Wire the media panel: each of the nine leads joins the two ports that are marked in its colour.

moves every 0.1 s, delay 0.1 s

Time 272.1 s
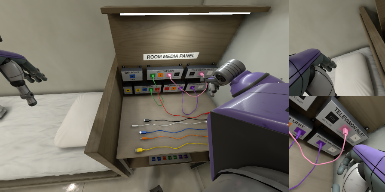C546 R597600349527596491530500595012t518528606i518566608m506544574r490540566e612564265 L419548302500600500545500411096t515512623i521394624m504394625r487393622e385538233 E473546

R511536491501486485500e504502478
R509539490501486485500
R508542489501486485500
R507545489501486485500
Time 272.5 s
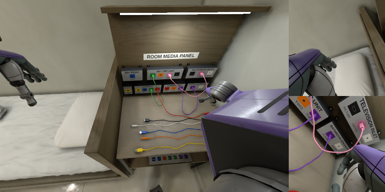C546 R602615346548588500509495599012t518528606i518566608m506544574r490540566e614565256 L419548302500600500545500411096t515512623i521394624m504394625r487393622e385538233 E473546

R506548489501487485500
R504547490500488487500e494512492
R503541492500490489500e493512495
R502532495500494493500e493512497
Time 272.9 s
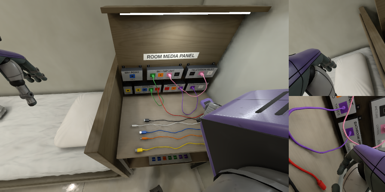C546 R605633342564577510490495599012t518528606i518566608m506544574r490540566e612570252 L419548302500600500545500411096t515512623i521394624m504394625r487393622e385538233 E473546

R501523496501497496500e494511498
R500512499e497506499
Re499502499
hold
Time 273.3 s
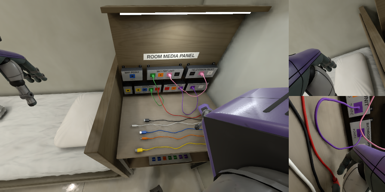C546 R606641341567573514486494599012t518528606i518566608m506544574r490540566e610574251 L419548302500600500545500411096t515512623i521394624m504394625r487393622e385538233 E473546

hold
R507499505499498500500
R514499510499497500500
R515504509
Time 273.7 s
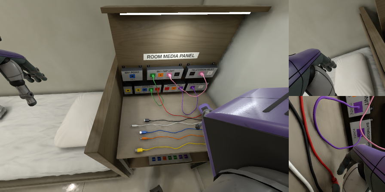C546 R608641342567573515484495599012t518528606i518566608m506544574r490540566e610573251 L419548302500600500545500411096t515512623i521394624m504394625r487393622e385538233 E473546

R510509504
R505511500
R501508500
hold
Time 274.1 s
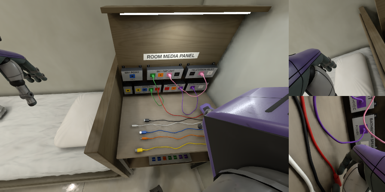C546 R611644344567573515483495598012t517528606i518566608m506544574r490540566e610573252 L419548302500600500545500411096t515512623i521394624m504394625r487393622e385538233 E473546

R500503500
hold
R500502500
Rt502502501i500497500
Rt501504501i500495500
hold
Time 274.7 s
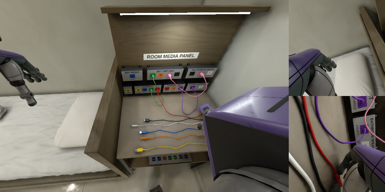C546 R611645344567573515483495598011t516528606i518565608m506544574r490540566e610574252 L419548302500600500545500411096t515512623i521394624m504394625r487393622e385538233 E473546

Rt501504500i500495500
Ri501495500
Rt502502500i501495500
Rt501502500i500495500
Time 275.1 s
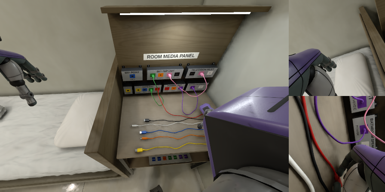C546 R611644344567573515483495598004t516532606i518560608m506543574r490540566e610574252 L419548302500600500545500411096t515512623i521394624m504394625r487393622e385538233 E473546

Rt501503500i501495500
Rt501503500i501495500
Rt501501500i501498499
Rt501506497i501493496m500500497r500500498
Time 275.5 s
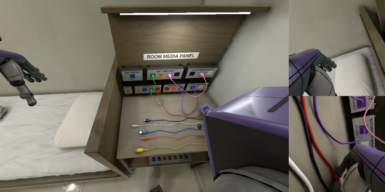C546 R611644345567573516483495598002t517534607i519557609m506543574r490540566e610574252 L419548302500600500545500411096t515512623i521394624m504394625r487393622e386538233 E473546

Rt502510495i502489494r500500497
Rt502511495i502489494m500500497
Rm500500497r500500497
Rm500500497r500500497
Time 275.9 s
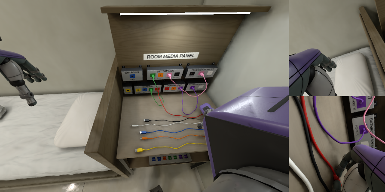C546 R611644345567573516483495598000t518535606i520557608m506544571r490540563e610574252 L419548302500600500545500411096t515512623i521394624m504394625r487393622e385538233 E473546

Ri500489494m500500497
Rm500500497r500500497
hold
Rt502511494m500500497r500501497
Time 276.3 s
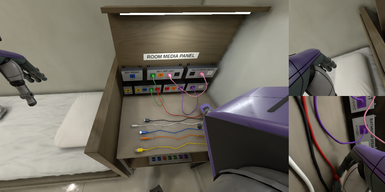C546 R611644344567573515483495598001t517535606i518557608m506544567r490540559e610574252 L419548302500600500545500411096t515512623i521394624m504394625r487393622e386538233 E473546

R500501499
R497493499m500500497r500501498
R491483501499499500500
R478474505499495498500t501509495i502490494m500501498r500501499
R466473508497490495500t501506497i502493496r500501499
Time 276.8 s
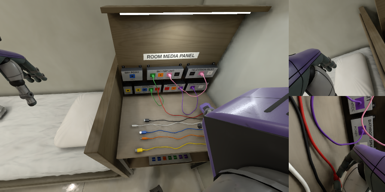C546 R608640345566573516482495598001t517535606i518557608m506544564r490541557e611571253 L419548302500600500545500411096t515512623i521394624m504394625r487393622e385538233 E473546

R459478508495486493500t501505498i501494497m500501499r500501499e505484523
R458483508494484492500r500501499
R460488507494483492500
R464493505493483492500
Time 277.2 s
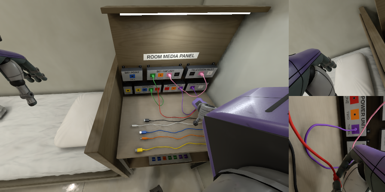C546 R594632348569568524465503594002t517534607i518557608m506545563r490543556e612566261 L419548302500600500545500411096t515512623i521394624m504394625r487393622e385538233 E473546

R468495503493483492500
R470496501494483492500t500506497i501494497
R471499498494482492500t500505497
R473501497493483492500
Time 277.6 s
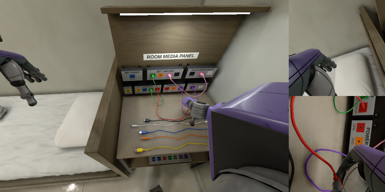C546 R580629350570562535445517582002t518534607i518557608m506545562r490543555e612563269 L419548302500600500545500411096t515512623i521394624m504394625r487393622e385538233 E473546

R475503498493483491500
R476505501493483491500
R478505506493483491500
R480503512493483492500
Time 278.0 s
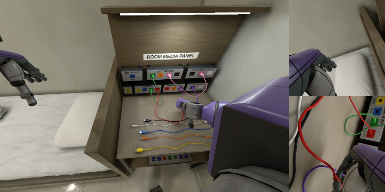C546 R569630350568557546430532564002t517534606i518557608m506545562r490543555e610563274 L419548302500600500545500411096t515512623i521394624m504394625r487393622e385538233 E473546

R482501517493483492500t501507497i501493497
R483499519493483491500t501508496i501492496
R483498520493483491500t501509495i502491495
R484498520493484492500t501510495i502490494
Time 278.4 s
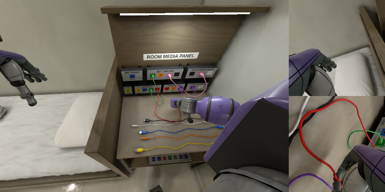C546 R561631356563554556422547542002t517534607i518556608m506545562r490543555e606565280 L419548302500600500545500411096t515512623i521394624m504394625r487393622e385538233 E473546

R483498523493483491500t501511494
R483498525492483491500t501512494i502489493
R482498527492484491500t502512494
R482497530493484491500
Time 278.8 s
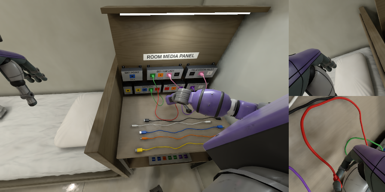C546 R554630367555553565422561515002t517534606i518556608m506545562r490543555e598568290 L419548302500600500545500411096t515512623i521394624m504394625r487393622e385538233 E473546

R481497532493484492500
R484497532494486493500
R488498527496491495500
R493500520498496498500
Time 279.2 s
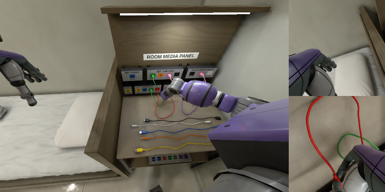C546 R546629380546553571429570494002t517534607i519556608m506545562r490543555e588570298 L419548302500600500545500411096t515512623i521394624m504394625r487393622e385538233 E473546

R497500510
Rt501508496i502492495
R500500500t501505497i501494497
hold
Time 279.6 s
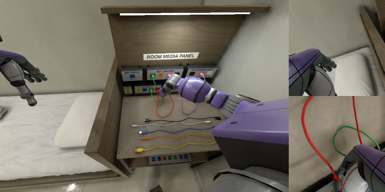C546 R545629384546554571429570492002t517534607i519556608m506545562r490543555e585571300 L419548302500600500545500411096t515512623i521394624m504394625r487393622e385538233 E473546

hold
hold
hold
R500499502498500499500
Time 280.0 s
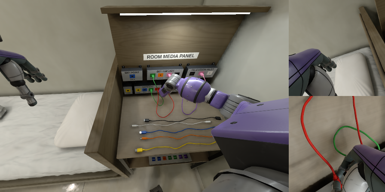C546 R545629384546554571429570492002t518534606i518556608m506545562r490543555e585571300 L419548302500600500545500411096t515512623i521394624m504394625r487393622e385538233 E473546

R500499503496501499500
R499499504
R499500504
R500500504
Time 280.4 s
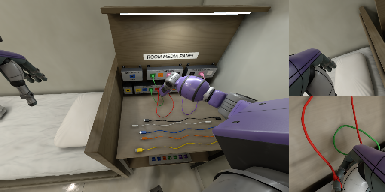C546 R545628385547556569430571490002t518534606i518556608m506545562r490543555e584571301 L419548302500600500545500411096t515512623i521394624m504394625r487393622e385538233 E473546

R500500504
R500499504
R499500504
hold
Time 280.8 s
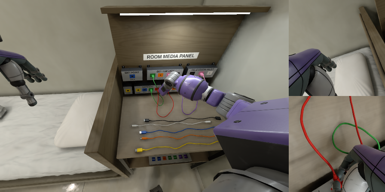C546 R545628387547556569430571490002t518534606i518556608m506545562r490543555e582571302 L419548302500600500545500411096t515512623i521394624m504394625r487393622e385538233 E473546

Rt499506497
Rt499507497i501493496
Rt499508496i502492495
Rt500511494i503489493m500500501r500500501
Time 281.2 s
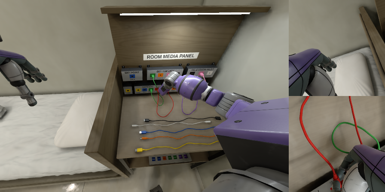C546 R544628387547556569430571490002t518534606i518556608m506545562r490543555e582571302 L419548302500600500545500411096t515512623i521394624m504394625r487393622e385538233 E473546

R501499502t501517490i504484489
R501499503t501521488i501481487
R501499504i498483488
R501499505t503521488i502480486
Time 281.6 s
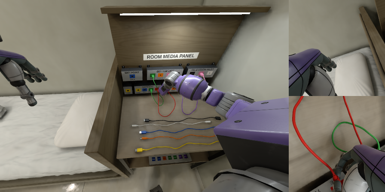C546 R545628387547556569430571490001t517535606i521556608m506545563r490543556e582571302 L419548302500600500545500411096t515512623i521394624m504394625r487393622e385538233 E473546

R501499506m500500499r500500499
R500499507t504521487i504480485
R500499507
R501499507
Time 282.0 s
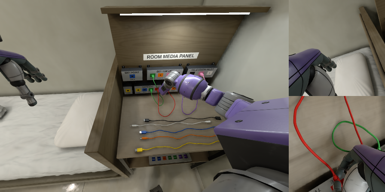C546 R545628388547556568430571490001t516535606i519556609m506545563r490543556e581571303 L419548302500600500545500411096t515512623i521394624m504394625r487393622e385538233 E473546

R501499506
hold
hold
R501499505
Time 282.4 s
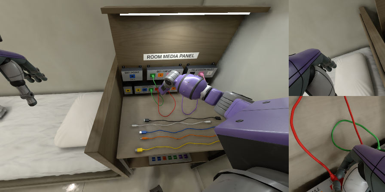C546 R545628388547556568430571490001t518535607i519556608m506545562r490543555e581571303 L419548302500600500545500411096t515512623i521394624m504394625r487393622e385538233 E473546

Rt501516491i503485491
R501499503t500506497i501494497
R501500501t500499500i500501500
Rt500498500
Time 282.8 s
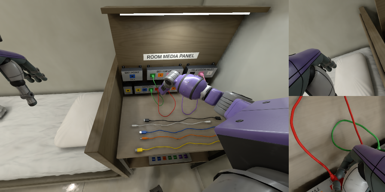C546 R545628388547556569430571490001t518534607i519556608m506545562r490543555e581571303 L419548302500600500545500411096t515512623i521394624m504394625r487393622e385538233 E473546

R501500500t500497500i500503500
Rt500497500
R500500499t500496500i499506500m500500502r500499502
Rt500498500m500499506r500499505
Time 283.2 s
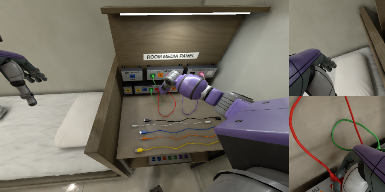C546 R545628388547556569430571490005t518532606i519558608m506545562r490543555e581571303 L419548302500600500545500411096t515512623i521394624m504394625r487393622e385538233 E473546

Rm500498507r500497506
Rm500499507r500498507
Rt500501500m500500506r500499505
R500500498r500500504
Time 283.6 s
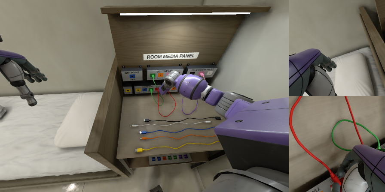C546 R545628388547556569430571490008t518530606i518563608m506543569r490540562e581571303 L419548302500600500545500411096t515512623i521394624m504394625r487393622e385538233 E473546

R503501490
R506501482m500500501
R506502485m500500501
R504503494
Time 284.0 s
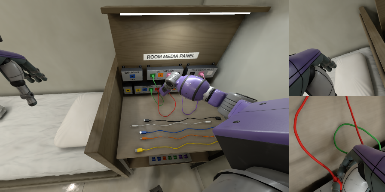C546 R546628384547556569430571490008t518531606i518563608m506543573r490540566e585570301 L419548302500600500545500411096t515512623i521394624m504394625r487393622e385538232 E473546

R502503500
R502502500
hold
hold
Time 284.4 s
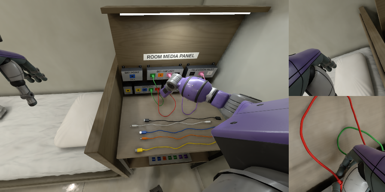C546 R548629383547556569430571490008t518531606i518563608m506543574r490540566e587570299 L419548302500600500545500411096t515512623i521394624m504394625r487393622e385538232 E473546

hold
hold
Rt500505500i501495500
hold
Ri501495500
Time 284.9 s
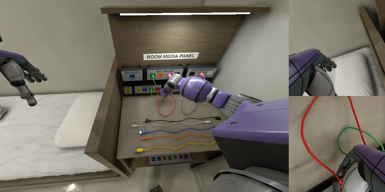C546 R547629383547556569430571490003t518534606i518560608m506543574r490540566e586570299 L419548302500600500545500411096t515512623i521394624m504394625r487393622e385538233 E473546

Ri500495500
Ri500495500
Rt499501500i500495500
Rt500502500i501494499
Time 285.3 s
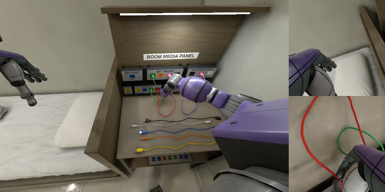C546 R547629383547556569430571490000t518536606i518556609m506543574r490540566e586570299 L419548302500600500545500411096t515512623i521394624m504394625r487393622e385538233 E473546

Rt500503500i501494499
Rt500499500
Ri501494498
Rt501510494i502490493m500500499r500500499
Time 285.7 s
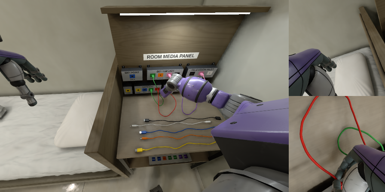C546 R547629383547556569430571490000t518535607i519552609m506543574r490540566e586570300 L419548302500600500545500411096t515512623i521394624m504394625r487393622e385538233 E473546

Rt500509496i501493495m500500497r500500497
Rt500506498i501496497
hold
hold
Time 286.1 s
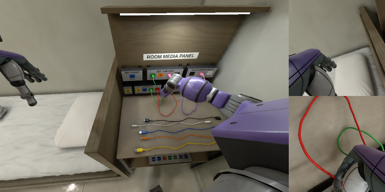C546 R547629383547556569430571490000t518537606i519551608m506543571r490540563e586570300 L419548302500600500545500411096t515512623i521394624m504394625r487393622e385538233 E473546

Rm500500499
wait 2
R499500501
R498500501
R496499502
R495498503
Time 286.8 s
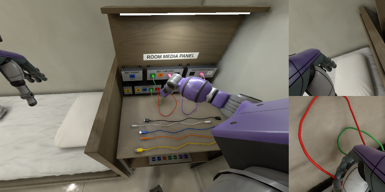C546 R547629383547556569430571490000t518537606i520551608m506543570r490540563e586570300 L419548302500600500545500411096t515512623i521394624m504394625r487393622e385538233 E473546

R495497505
R496498506
R497499507
Rt499506498i500495497
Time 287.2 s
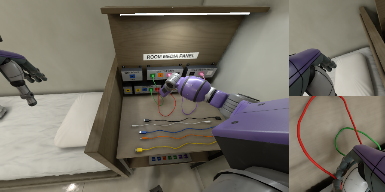C546 R546629383547556569430571490000t519537606i520551608m506543570r490540563e585571301 L419548302500600500545500411096t515512623i521394624m504394625r487393622e385538233 E473546

Ri500494497
Rt500507498
Rt500508497i501493496
hold
R500500507
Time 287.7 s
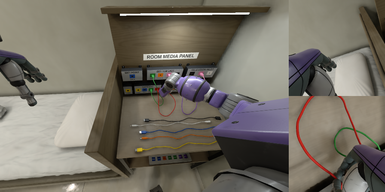C546 R545629384547556569430571490000t518537606i519551607m506543570r490540563e584571301 L419548302500600500545500411096t515512623i521394624m504394625r487393622e385538233 E473546

R500501508t500510496i502492495r500501499
R500500509
R501499511t500511496i502491495m500500499
R501498512
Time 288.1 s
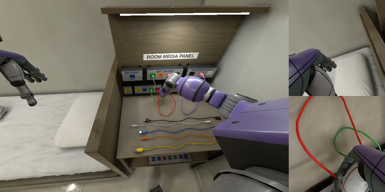C546 R545629384547556568430571490000t519537605i519551607m506543570r490541562e584571301 L419548302500600500545500411096t515512623i521394624m504394625r487393622e385538233 E473546

R500498512t500511496i502489495r500500499
Rt500512495
hold
Rt500513494i502488493m500501499
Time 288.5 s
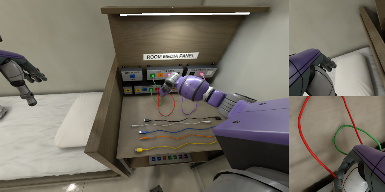C546 R545629385547556568430571490000t519538604i520551606m506544568r490541561e583571302 L419548302500600500545500411096t515512623i521394624m504394625r487393622e385539233 E473546

hold
R500499509t501514494i503487493
hold
R499499510t501515493i503486492m500500499r500500499
R499499511
R500498513t501516492i503485491
R500498514
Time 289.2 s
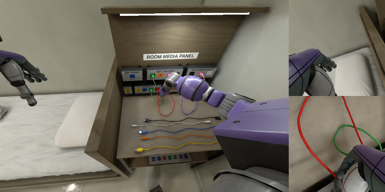C546 R545629386547556568430571490000t519538604i520551606m507544568r490541560e583571302 L419548302500600501545500411096t515512623i521394624m504394625r487393622e385539233 E473546

R500497514t501517492
Rt501518492i503484491m500500499r500501499
hold
Rt501519491i503483490
hold
R500498510t501517492i503485491
R500499506t500507498i501496498m500500502r500499503
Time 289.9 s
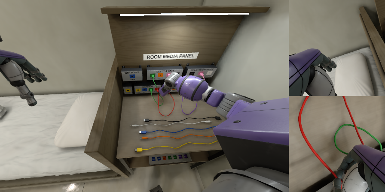C546 R545629386547556568430571490000t519538604i520551605m507544567r490542559e582571302 L419548302500600501545500411096t515512623i521394624m504394625r487393622e385539233 E473546

R500500503t499495503i498510502r500499505
R500500502t499490503i498515502m500499507r500499505
Rt498489503i497515502m500500506r500499504
Ri498508501m500500505
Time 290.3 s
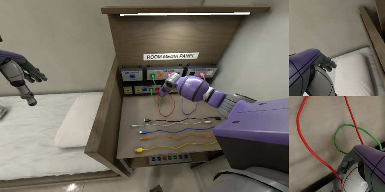C546 R546629386547555569430571490006t518532606i518562607m507543571r490541564e583571301 L419548302500600500545500411096t515512623i521394624m504394625r487393622e385538232 E473546

R498498499t499498500i499502500
R496496499i500499500
R495493500
R495490502
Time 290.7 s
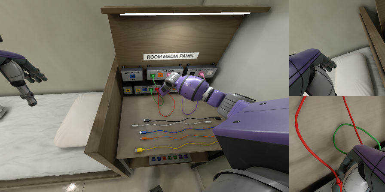C546 R545629386547556569430571490013t517527607i517567608m507544574r490540566e583571301 L419548302500600500545500411096t515512623i521394624m504394625r487393622e385538233 E473546

R497490503
R500493503
R502497502
hold
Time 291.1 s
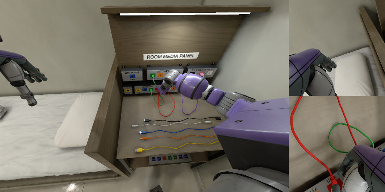C546 R544625387547556569430571490012t517528607i517566608m507544574r490540566e583570302 L419548302500600500545500411096t515512623i521394624m504394625r487393622e385538233 E473546

hold
hold
R495494493
R492488485499501501500
R499488472497506503500
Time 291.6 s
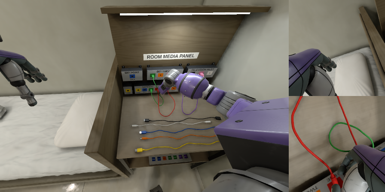C546 R543623385547556569430571490012t517528607i517566608m507544574r490540566e584570302 L419548302500600500545500411096t515512623i521394624m504394625r487393622e385538232 E473546

R512494463495512506500
R524501461494515508500
R531506463493516510500
R532509466493516511500
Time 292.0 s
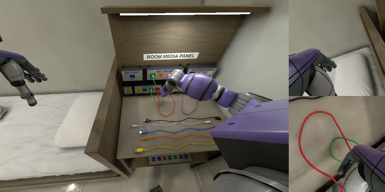C546 R548622370551564557423564498012t517528607i517566608m507544574r490540566e596564295 L419548302500600500545500411096t515512623i521394624m504394625r487393622e385538233 E473546

R529510470493516512500
R524510473493515512500
R521510473493516513500
R515510474493515512500
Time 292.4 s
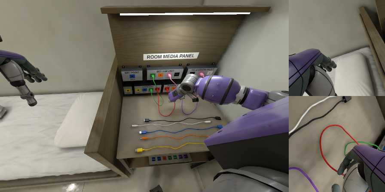C546 R560627357550578538414550510012t517528607i517566608m507544574r490540566e606553288 L419548302500600500545500411096t515512623i521394624m504394625r487393622e385538233 E473546

R510510474493515513500
R503510474493514513500
R496508476493514513500
R490508478492514513500
